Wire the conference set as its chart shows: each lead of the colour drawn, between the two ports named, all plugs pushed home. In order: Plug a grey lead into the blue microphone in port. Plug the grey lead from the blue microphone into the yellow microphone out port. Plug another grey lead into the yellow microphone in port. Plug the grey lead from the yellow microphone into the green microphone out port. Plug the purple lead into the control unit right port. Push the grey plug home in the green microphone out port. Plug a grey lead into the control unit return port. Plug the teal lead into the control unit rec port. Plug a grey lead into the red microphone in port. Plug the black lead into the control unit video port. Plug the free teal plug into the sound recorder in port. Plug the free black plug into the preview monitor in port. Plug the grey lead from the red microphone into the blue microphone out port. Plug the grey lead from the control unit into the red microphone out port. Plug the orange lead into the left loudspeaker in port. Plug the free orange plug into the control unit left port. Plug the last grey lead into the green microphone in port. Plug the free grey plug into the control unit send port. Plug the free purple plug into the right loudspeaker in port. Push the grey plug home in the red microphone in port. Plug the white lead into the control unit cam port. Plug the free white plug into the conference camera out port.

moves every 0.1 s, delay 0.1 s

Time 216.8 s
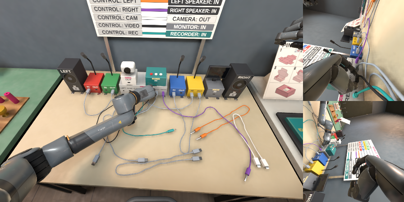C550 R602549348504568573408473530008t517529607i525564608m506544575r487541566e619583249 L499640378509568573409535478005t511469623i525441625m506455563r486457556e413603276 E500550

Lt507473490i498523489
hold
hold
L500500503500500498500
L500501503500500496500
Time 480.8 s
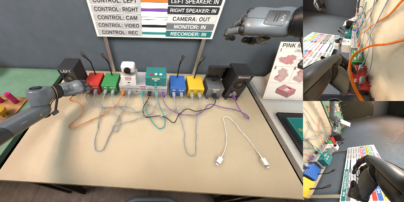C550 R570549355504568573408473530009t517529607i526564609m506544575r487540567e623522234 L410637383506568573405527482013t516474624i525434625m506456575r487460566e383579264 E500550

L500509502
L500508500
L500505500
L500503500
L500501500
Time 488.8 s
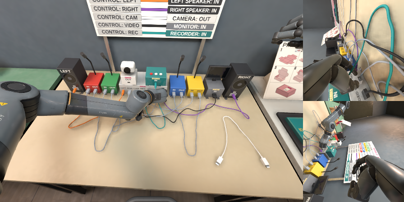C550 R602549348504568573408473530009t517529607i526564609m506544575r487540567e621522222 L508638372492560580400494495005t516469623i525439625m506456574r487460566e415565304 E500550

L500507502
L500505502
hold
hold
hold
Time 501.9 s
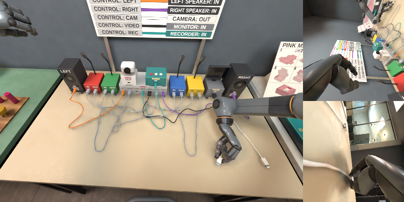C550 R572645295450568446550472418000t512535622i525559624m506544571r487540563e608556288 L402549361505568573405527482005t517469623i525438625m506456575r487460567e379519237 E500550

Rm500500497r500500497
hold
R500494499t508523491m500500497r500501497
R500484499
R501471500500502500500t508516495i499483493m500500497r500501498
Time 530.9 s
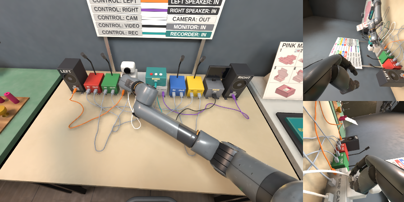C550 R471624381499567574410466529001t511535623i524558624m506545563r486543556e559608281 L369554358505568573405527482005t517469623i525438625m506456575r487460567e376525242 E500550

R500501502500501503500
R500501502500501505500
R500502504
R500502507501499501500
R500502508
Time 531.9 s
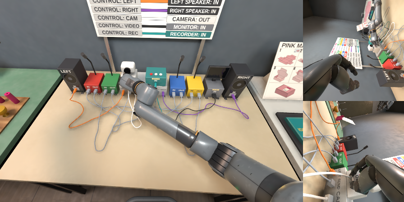C550 R470624383496567574412462529001t511534623i524557624m506545563r486543556e558608281 L369554358505568574405527482005t517469623i525438625m506456575r487460567e376525242 E500550

R501504509t508526490i498477489
R501504508 L500502503
R501502505
R501501502
R501500500
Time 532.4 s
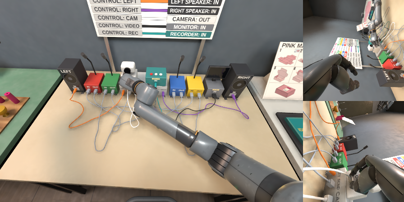C550 R470624383496567574412462530001t512534623i524558624m506545563r486543556e558608281 L369554358505568573405527482005t517469623i525438625m506456575r487460567e376525242 E500550

R501500498
hold
hold
hold
hold
Rt507519494i499481492
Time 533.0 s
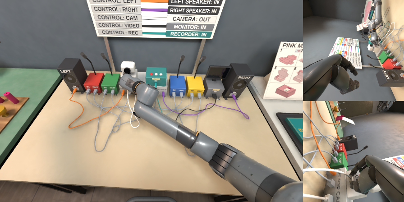C550 R470624382496567574412462529001t511535623i525558625m506545563r486543556e559608279 L369555358505568573405527482005t517469623i525438625m506456575r487460567e376525241 E500550

Rt502506499i499493498
Rt500499500i500501500
Rt500499500i500501500
Rt500498500i500501500
Rt500498500i500501500
Rt501494500i500505500m500499502r500499502
Rt504495500i501506499m500499506r500499505
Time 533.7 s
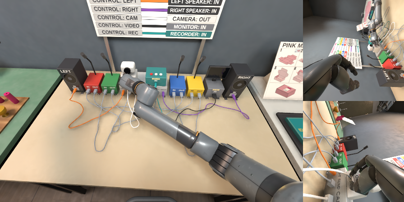C550 R470624382496567574412462529005t510532623i525562625m506545563r486543557e559608279 L369555358505568573405527482005t517469623i525438625m506456575r487460567e376525241 E500550

Rt505496500i501504499m500498507r500498506
Ri500501500m500499507r500498506
R500499499t503500500m500500506r500499505
R500492494
R499483488m500500503r500500502e510497503
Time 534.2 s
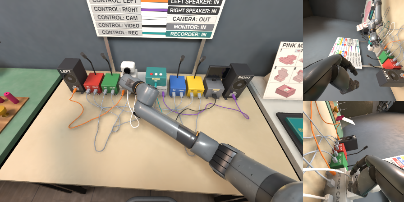C550 R471623381496567574412462529011t516527623i525566625m506543573r487540565e559608279 L369555358505568573405527482005t517469623i525438625m506456575r487460567e376525241 E500550

R499475481e513497503
R501470477m500500501r500500501e513498501
R507463476
R516460479
R525459485500500499500
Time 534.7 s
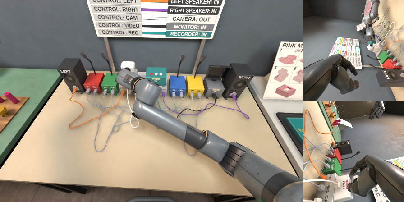C550 R472607370496567574412462529011t517527623i525566625m506544575r487540567e566607280 L369555358505568573405527482005t517469623i525438625m506456575r487460567e376525241 E500550

R531460491
R534460493500500499500
R535459494500500498500
R534459494
R534459493
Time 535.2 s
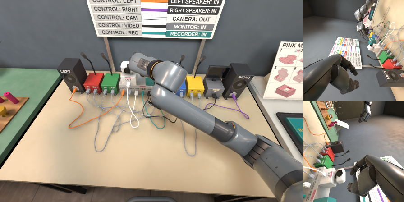C550 R489586365497567574411464529011t517527623i525566625m506544575r487540567e581600282 L369554358505568573405527482005t517469623i525438625m506456575r487460567e376525241 E500550

R535461493499500498500
R535463494
R537464494500501498500
R539465493
R540469493499500498500
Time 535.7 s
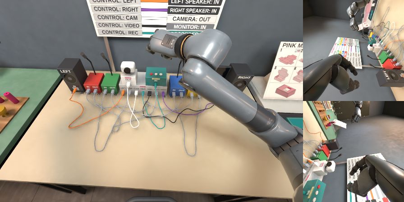C550 R509565361499567574411467530011t517527623i525566625m506544575r487540567e596589283 L369554358505568573405527482005t517469623i525438625m506456575r487460567e376525241 E500550

R543472494
R545476495500500498500
R547480495500500498500
R550485496500501498500e522491474
R551491497499501498500e518496473
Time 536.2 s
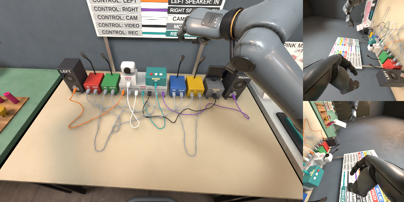C550 R534551358501567574409469529011t517527623i525566625m506544575r487540567e611579273 L369554358505568573405527482005t517469623i525438625m506456575r487460567e376525241 E500550

R551496497499500498500e515499472
R551499498500500498500e512502472
R547500498500501498500e508503476
R542500498499501498500e505503482
R535501499
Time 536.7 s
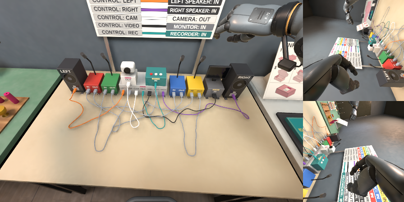C550 R560549356503567574409472529011t517527623i525566625m506544575r487540567e618579258 L369554358505568573405527482005t517469623i525438625m506456575r487460567e376525241 E500550

R527501499499501499500
R516501500
R505500500
hold
hold
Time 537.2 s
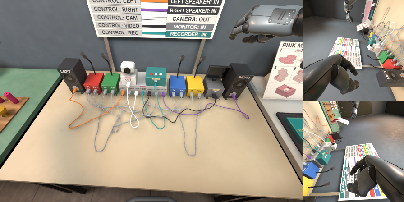C550 R570549355504568573409473530011t517527623i525566625m506544575r487540567e619581254 L369554358505568573405527482005t517469623i525438625m506456575r487460567e376525241 E500550

Rt500496501i500503500 Lt500503500i500497500
Rt500491500i501509500 Lt500508500i501492500
Rt500486500i501514500 Lt500513500i501487500
Rt500483500i501517500 Lt500517500i501484500
Rt500482500i502517500 Lt500518500i501483500
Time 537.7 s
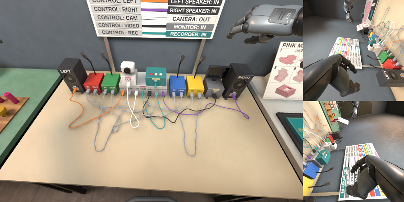C550 R570549355504568573409473530027t517517623i526577625m506544575r487540567e619580254 L369554358505568573405527482020t517478624i526428625m506456575r487460567e376525241 E500550

Rt500481500i502517500 Lt500519500i501482500
Rt500485500i501514500 Lt500518500i501482500
Rt500485498i501512499 Lt501515499i502483499
Ri501510498 Lt500514498i501486498
hold
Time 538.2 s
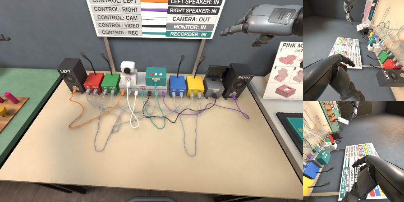C550 R570549355504568573409473530065t517491623i529601625m506544575r487540567e619580254 L369555358505568573405527482061t517505623i528400625m506456575r487460567e376525241 E500550

Lt500506499
hold
hold
hold
hold
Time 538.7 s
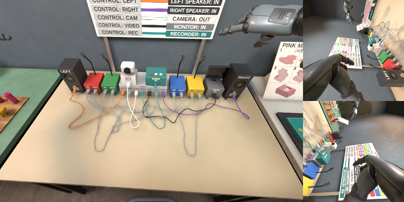C550 R570549355504568573409473530070t516488622i529606623m506544575r487540567e619580254 L369555358505568573405527482072t517513622i529394624m506456575r487460567e376525241 E500550

hold
hold
hold
hold
hold
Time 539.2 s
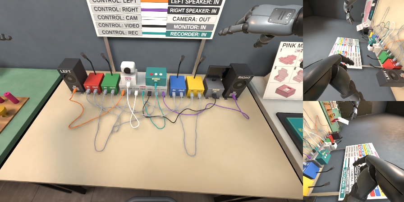C550 R570549355504568573409473530070t516488622i529606623m506544575r487540567e619580254 L369555358505568573405527482071t517513622i529394624m506456575r487460567e376525241 E500550

hold
hold
hold
hold
hold
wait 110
done
